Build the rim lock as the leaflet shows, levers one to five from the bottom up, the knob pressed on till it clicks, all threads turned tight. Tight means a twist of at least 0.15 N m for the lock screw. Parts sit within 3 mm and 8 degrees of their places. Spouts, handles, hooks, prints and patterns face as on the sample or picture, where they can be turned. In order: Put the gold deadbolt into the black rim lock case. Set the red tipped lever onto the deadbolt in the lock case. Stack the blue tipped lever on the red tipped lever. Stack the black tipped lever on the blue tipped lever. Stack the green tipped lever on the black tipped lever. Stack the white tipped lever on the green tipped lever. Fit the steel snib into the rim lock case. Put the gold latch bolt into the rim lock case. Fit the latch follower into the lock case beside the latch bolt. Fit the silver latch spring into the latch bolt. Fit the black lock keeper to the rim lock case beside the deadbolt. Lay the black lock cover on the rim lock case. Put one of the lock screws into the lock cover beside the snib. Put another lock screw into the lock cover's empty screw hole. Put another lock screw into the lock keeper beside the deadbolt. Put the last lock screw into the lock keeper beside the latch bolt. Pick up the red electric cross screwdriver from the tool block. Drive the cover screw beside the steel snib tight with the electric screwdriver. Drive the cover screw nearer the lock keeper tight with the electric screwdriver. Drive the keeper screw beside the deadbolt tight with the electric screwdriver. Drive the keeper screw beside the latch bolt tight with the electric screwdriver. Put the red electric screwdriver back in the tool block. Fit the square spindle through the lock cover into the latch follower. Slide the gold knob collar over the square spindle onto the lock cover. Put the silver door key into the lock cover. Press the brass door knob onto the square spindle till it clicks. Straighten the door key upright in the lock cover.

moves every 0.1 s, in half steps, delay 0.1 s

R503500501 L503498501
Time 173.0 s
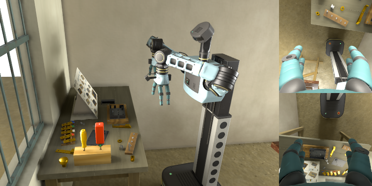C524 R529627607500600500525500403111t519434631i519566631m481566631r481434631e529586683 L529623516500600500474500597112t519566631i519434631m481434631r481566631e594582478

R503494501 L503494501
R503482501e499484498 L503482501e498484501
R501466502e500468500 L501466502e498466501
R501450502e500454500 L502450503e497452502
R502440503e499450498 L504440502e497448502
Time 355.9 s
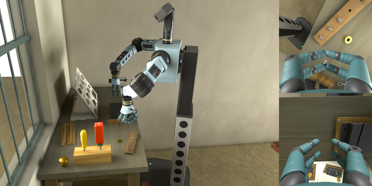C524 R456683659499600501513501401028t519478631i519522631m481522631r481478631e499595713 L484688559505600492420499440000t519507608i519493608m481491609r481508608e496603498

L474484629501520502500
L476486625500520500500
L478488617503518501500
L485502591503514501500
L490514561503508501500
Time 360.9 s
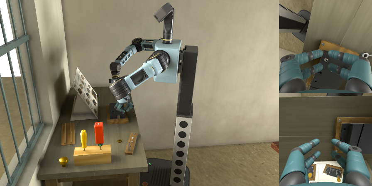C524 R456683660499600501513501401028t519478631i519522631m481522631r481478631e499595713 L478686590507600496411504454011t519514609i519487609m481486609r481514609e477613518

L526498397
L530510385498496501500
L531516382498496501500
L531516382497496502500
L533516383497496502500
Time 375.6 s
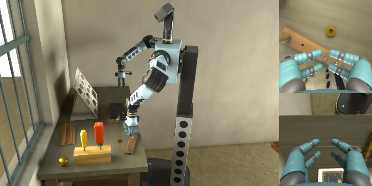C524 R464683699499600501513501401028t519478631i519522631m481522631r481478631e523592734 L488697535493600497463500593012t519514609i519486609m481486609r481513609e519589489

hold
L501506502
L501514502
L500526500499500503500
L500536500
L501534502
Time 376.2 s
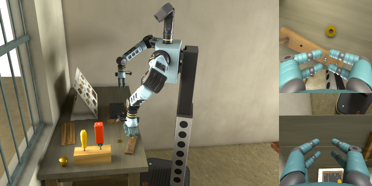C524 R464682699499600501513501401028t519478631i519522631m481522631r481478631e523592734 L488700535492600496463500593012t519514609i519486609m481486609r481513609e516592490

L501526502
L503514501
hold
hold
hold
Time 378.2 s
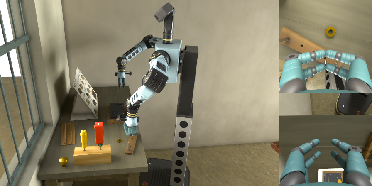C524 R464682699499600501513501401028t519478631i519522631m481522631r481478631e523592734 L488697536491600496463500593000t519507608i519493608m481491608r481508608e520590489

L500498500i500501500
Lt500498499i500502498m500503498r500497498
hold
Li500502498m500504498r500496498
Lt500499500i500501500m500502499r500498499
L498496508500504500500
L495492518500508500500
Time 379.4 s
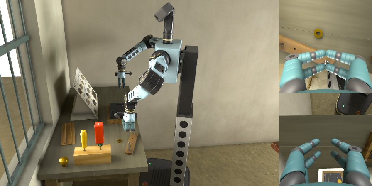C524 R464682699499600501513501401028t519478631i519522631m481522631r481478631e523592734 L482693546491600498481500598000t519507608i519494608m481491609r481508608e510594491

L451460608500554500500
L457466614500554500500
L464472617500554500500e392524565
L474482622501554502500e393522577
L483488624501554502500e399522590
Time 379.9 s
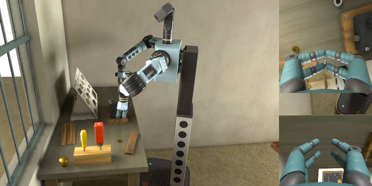C524 R464682699499600501513501401028t519478631i519522631m481522631r481478631e523592734 L472686571492600501522501598000t519507609i519493608m481491609r481508608e487601504

L489494626503554501500e409522598
L494498626502552499500
L494498626502552499500
L494498626500554500500
L494498626501554502500
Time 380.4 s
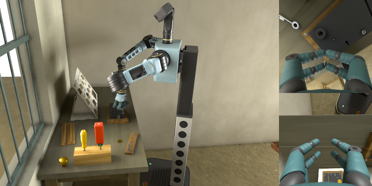C524 R464683699499600501513501401028t519478631i519522631m481522631r481478631e523592734 L469685600493600504560501580000t519507609i519493608m481491609r481508608e469606528

L496500626503554501500
L494498626503552501500
L494498626503552501500
L493498624501552502500
L493502621503554501500
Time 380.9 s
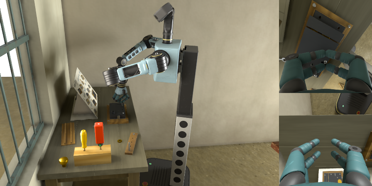C524 R464683699499600501513501401028t519478631i519522631m481522631r481478631e523592734 L468685628496600506587501549000t519507609i519493608m481491609r481508608e462608555

L493516607503552501500
L495534584503550501500
L497548550503536501500
L498554518501522502500
L497544499
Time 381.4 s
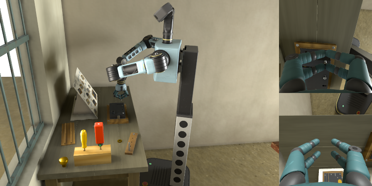C524 R464683699499600501513501401028t519478631i519522631m481522631r481478631e523592734 L466691649499600507599500516000t519507609i519493608m481491609r481508608e465612572

L499530496501504502500
L499516496
hold
hold
hold
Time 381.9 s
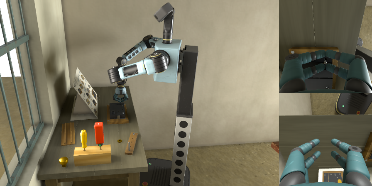C524 R464683699499600501513501401028t519478631i519522631m481522631r481478631e523592734 L466697648498600508599501513000t519507609i519493608m481491609r481508608e466614573

L501498497
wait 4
L502506496502500499500
L504512495501500497500
L504516495
L502516496
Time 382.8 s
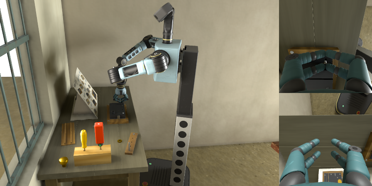C524 R464683699499600501513501401028t519478631i519522631m481522631r481478631e523592734 L466698648499600508599500513000t519507609i519493608m481491609r481508608e467615573

hold
hold
hold
hold
hold
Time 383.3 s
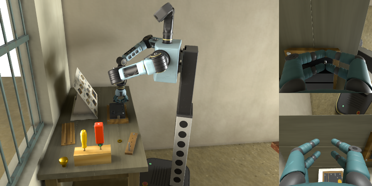C524 R464683699499600501513501401028t519478631i519522631m481522631r481478631e523592734 L466700648499600508599500513000t519507609i519493608m481491609r481508608e467616573

hold
L502504499
L502508499
hold
hold
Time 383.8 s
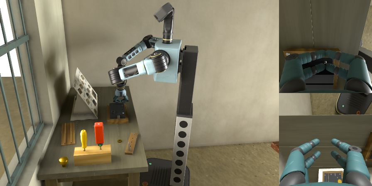C524 R464683699499600501513501401028t519478631i519522631m481522631r481478631e523592734 L466701648499600508599500513000t519507609i519493608m481491609r481508608e467616573

hold
L502500496
hold
hold
hold
L502498499
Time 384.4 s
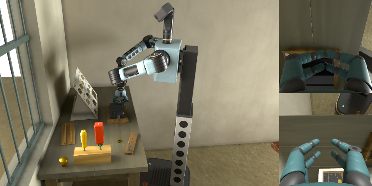C524 R464683699499600501513501401028t519478631i519522631m481522631r481478631e523592734 L466701648499600508599500513000t519507609i519493608m481491609r481508608e467616573

hold
L502500499
L502502499
L502504499t500501500i500499500m500501499r500500499
Lt500504500i500496501m500498500r500503500
Lt500505501i500494501m500496501r500505501
Lt500505500m500495501
hold
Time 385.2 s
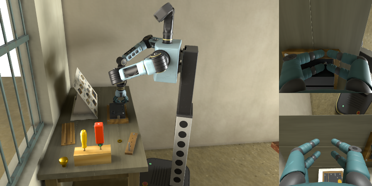C524 R464683699499600501513501401028t519478631i519522631m481522631r481478631e523592734 L466702648499600508599500513007t519512609i519488609m481488608r481512609e468617573

L501498497t500501500
L500490500
L499480503
L500458500m500501500
L498442489t500501500i500499500m500499500r500501500
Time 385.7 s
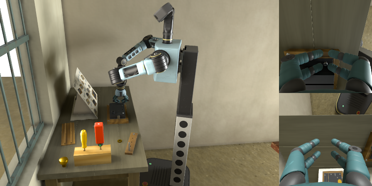C524 R464683699499600501513501401028t519478631i519522631m481522631r481478631e523592734 L466699649499600508599500513010t519513609i519487609m481486609r481513609e467615573

L485442455500498500500
L470454417m500499500
L460466390500498500500
L456474378500498500500
L459478371
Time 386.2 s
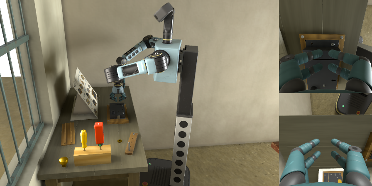C524 R464683699499600501513501401028t519478631i519522631m481522631r481478631e523592734 L460689632499600509599500514011t519514609i519486609m481486609r481514609e462608555

L465480370499496498500
L480486367
L496490366
L515496366500498500500
L530498366500498500500e554476386
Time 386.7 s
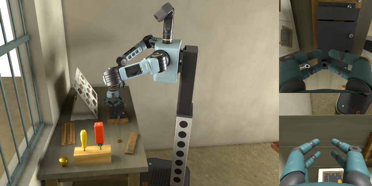C524 R464683699499600501513501401028t519478631i519522631m481522631r481478631e523592734 L456685603499600509599500516012t519514609i519486609m481486609r481514609e468602528

L538502368
L545504371499496498500
L556510377
L571514385
L585522397497498499500
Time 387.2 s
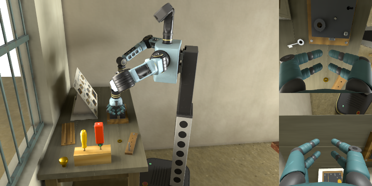C524 R464682699499600501513501401028t519478631i519522631m481522631r481478631e523592734 L466687575498600510598500518012t519514609i519486609m481486609r481514609e486598504

L595526407
L600530418500496500500
L598530424
L589530435
L575528446
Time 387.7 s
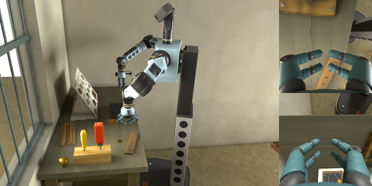C524 R464682699499600501513501401028t519478631i519522631m481522631r481478631e523592734 L487693557498600510598500520012t519514609i519486609m481486609r481514609e509595492

L548526464
L524524482
L510516493
hold
L503502501
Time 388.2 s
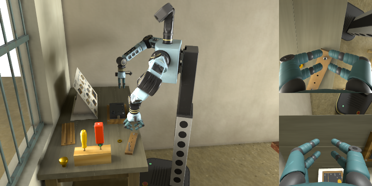C524 R464683699499600501513501401028t519478631i519522631m481522631r481478631e523592734 L493698552498600509598500520012t519514609i519486609m481486609r481514609e513595491

hold
hold
hold
hold
L500506500
L498512501500498500500
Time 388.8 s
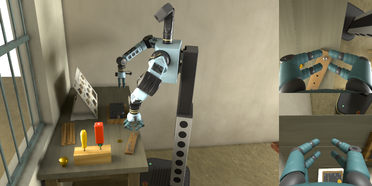C524 R464682699499600501513501401028t519478631i519522631m481522631r481478631e523592734 L494698552498600509598500520012t519514609i519486609m481486609r481514609e512595491

L498524501
L500534500
L502532499497500499500
L502524499
hold
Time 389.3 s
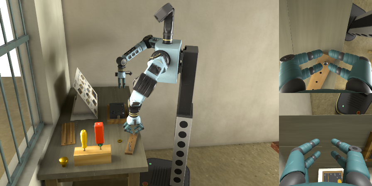C524 R464682699499600501513501401028t519478631i519522631m481522631r481478631e523592734 L493704552499600508598499521012t519514609i519486609m481486609r481514609e506598493

L503506501
hold
hold
hold
Lt500495500i500505500m500505500r500495500
hold
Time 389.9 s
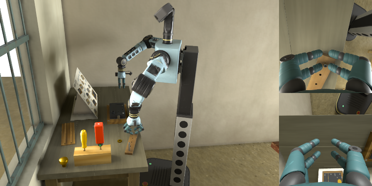C524 R464682699499600501513501401028t519478631i519522631m481522631r481478631e523592734 L493705552499600508598500521010t519513609i519487609m481486609r481513609e506598493

Lt500495500i500505500m500505500r500495500
Lt500495500i500505500m500499500r500500499
Lt500495500i500505500m500499500r500501500
Lt500500499i500501498m500503498r500497498
Li500501498m500504498r500496498
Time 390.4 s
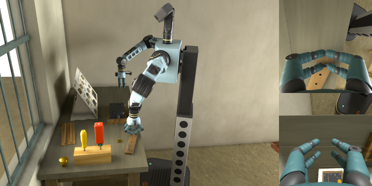C524 R464682699499600501513501401028t519478631i519522631m481522631r481478631e523592734 L493705552499600508598500521000t519506609i519493610m481488609r481511609e506598493

hold
L502496499t500499499i500502498m500504498r500496498
L500490500i500502498r500496498
L500480500t500498499i500502498m500504498r500496498
L500468500t500499500i500501500m500502500r500498500
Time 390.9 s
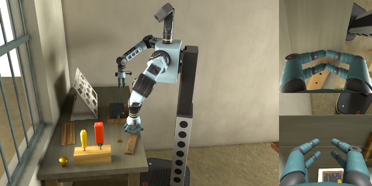C524 R464683699499600501513501401028t519478631i519522631m481522631r481478631e523592734 L493703552499600508598500521000t519507608i519494608m481491608r481508608e507598492

L503462501
L503468501
L503478501
Li500501499
hold
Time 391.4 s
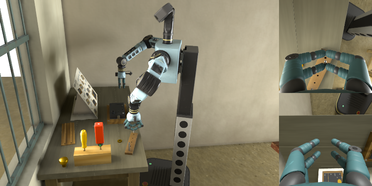C524 R464682699499600501513501401028t519478631i519522631m481522631r481478631e523592734 L493697552499600508598500521000t519507608i519493608m481491609r481508609e512595491

hold
L494496506
L488492515
L474484529
L461478542
L446470559501502502500
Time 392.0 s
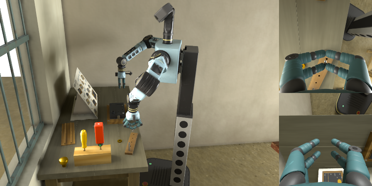C524 R464682699499600501513501401028t519478631i519522631m481522631r481478631e523592734 L490696555499600508598500521000t519507608i519493608m481491609r481508609e507596492

L433464573
L426460584500504500500
L426460591
L432466601
L439474609501502502500
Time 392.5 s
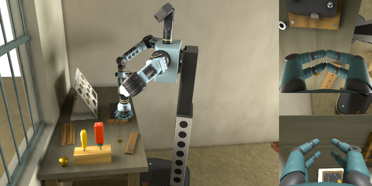C524 R464682699499600501513501401028t519478631i519522631m481522631r481478631e523592734 L474688573499600508598499519000t519507608i519493608m481491609r481508609e488601503

L450484614
L458492618501504502500
L462498621
L464500621
L464500621503502501500
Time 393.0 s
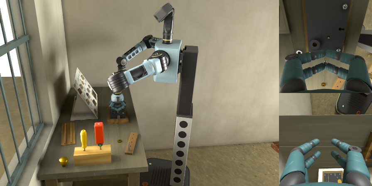C524 R464683699499600501513501401028t519478631i519522631m481522631r481478631e523592734 L463685599499600507599499517000t519507608i519493608m481491609r481508609e470606525

L464500621
L463498619
L463498619501502502500
L463500619502504503500
L464502617
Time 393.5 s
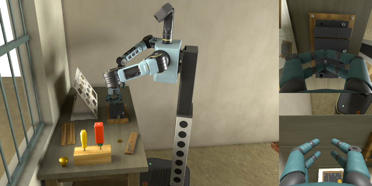C524 R464683699499600501513501401028t519478631i519522631m481522631r481478631e523592734 L454685626500600508599499516000t519507608i519493608m481491609r481508609e463610552

L468516602
L474532581501502502500
L483548547
L490554518
L497546499
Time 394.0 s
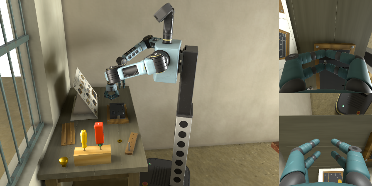C524 R464683700499600501513501401028t519478631i519522631m481522631r481478631e523592734 L448691646500600508599499514000t519507608i519493608m481491609r481508609e466614570

L500532493
L501516494
hold
L501502497
hold
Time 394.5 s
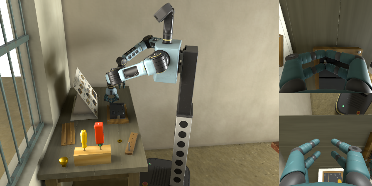C524 R464683699499600501513501401028t519478631i519522631m481522631r481478631e523592734 L448697646499600508599499514000t519507608i519493608m481491609r481508609e466616571

hold
hold
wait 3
L506504498499502503500
L509508499
L509514499
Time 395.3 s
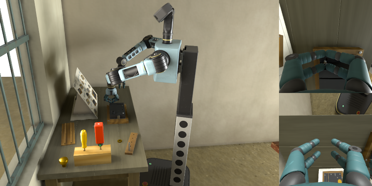C524 R464683699499600501513501401028t519478631i519522631m481522631r481478631e523592734 L449698646498600508599501513000t519507608i519493608m481491609r481508609e467616571

L506514498
L503512498
hold
hold
hold
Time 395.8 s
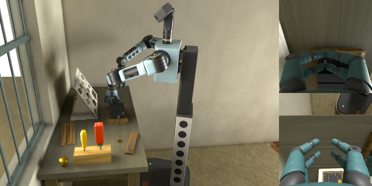C524 R464683699499600501513501401028t519478631i519522631m481522631r481478631e523592734 L449700646498600508599501513000t519507608i519493608m481491609r481508609e467617572

L501498497
hold
hold
hold
hold
L502498496
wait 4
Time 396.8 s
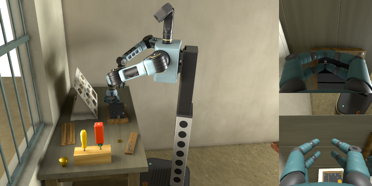C524 R464683699499600501513501401028t519478631i519522631m481522631r481478631e523592734 L449700646498600508599501513000t519507608i519493608m481491609r481508609e467617572

L501504497
L501508497
hold
hold
Li500502499r500498498
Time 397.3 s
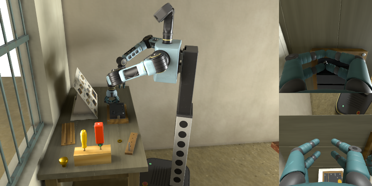C524 R464683699499600501513501401028t519478631i519522631m481522631r481478631e523592734 L449701646498600508599501513000t519507608i519494608m481492609r481507608e467618572

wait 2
L503502498r500498499
L503504498
Lt500501500i500499500m500500499r500501500
Lt500504501i500496501m500498500r500505502
Lt500505501i500494501m500496501r500507502
Lt500505500r500507502
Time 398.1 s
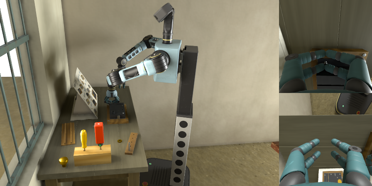C524 R464683699499600501513501401028t519478631i519522631m481522631r481478631e523592734 L449701646498600508599501513002t519510609i519491609m481491609r481507607e468618572

Lm500497500r500506502
Lt500501500i500498500m500498500r500502501
L500492500
L499482503
L501464504
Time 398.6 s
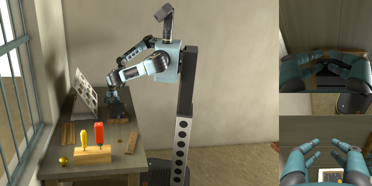C524 R464683699499600501513501401028t519478631i519522631m481522631r481478631e523592734 L449701646498600508599501513010t519513609i519487609m481487609r481513609e467618572

L503450501
L502450499
L503462498
L501478497
hold
